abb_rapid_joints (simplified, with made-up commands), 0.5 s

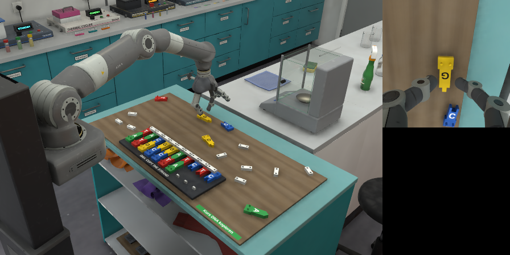R joints -9 76 -16 42 -3 72 -13, 825 40 65, 5 -1 -100, 99 -16 5, 30, tips 0 -28 176, 30 124 157, 0 25 178, -30 125 157. Torso joints 880. Base. Camera -447 -903 945, 66 53 -53, 63 -78 0
MoveAbsJ [-9.1,76.3,-16.2,41.5,-2.9,71.9,-13.4], v10, fine, tool0;
g_MoveTo 29.7;
Set_thumb [0.0,-27.6,176.0];
Set_index [30.3,124.5,157.3];
Set_middle [0.0,25.5,178.0];
Set_ring [-30.3,124.5,156.9];
Set_torso [880.3];
Set_base [0.0,0.0,0.0];

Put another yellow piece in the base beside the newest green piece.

MoveAbsJ [-9.0,76.3,-16.0,42.1,-2.6,70.8,-13.4], v10, fine, tool0;
g_MoveTo 29.4;
Set_thumb [0.0,-27.6,175.9];
Set_index [30.3,123.6,157.4];
Set_middle [0.0,25.3,177.8];
Set_ring [-30.3,124.6,156.8];
Set_base [-0.1,0.0,0.0];
